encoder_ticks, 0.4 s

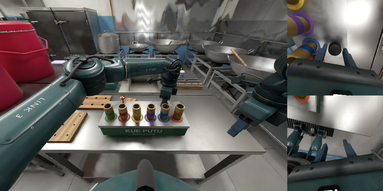R joints 106 80 -83 134 -72 104 -150, 296 -301 195, -1 0 -100, 44 -90 0, 50. L joints 100 -11 -102 55 -74 85 -47, 496 -107 117, 0 1 -100, 94 -35 0, 50. Torso joints 307. Base. Head 1 38. Camera 116 1 468, 79 1 -62, 1 -100 0
3253,2956,1100,3571,1229,3235,346,50,3183,1927,887,2675,1203,3011,1518,50,307,0,0,2048,2056,2481

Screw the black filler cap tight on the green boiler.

3253,2956,1100,3571,1229,3235,347,50,3211,1925,840,2682,1255,2980,2081,50,307,0,0,2048,2057,2481
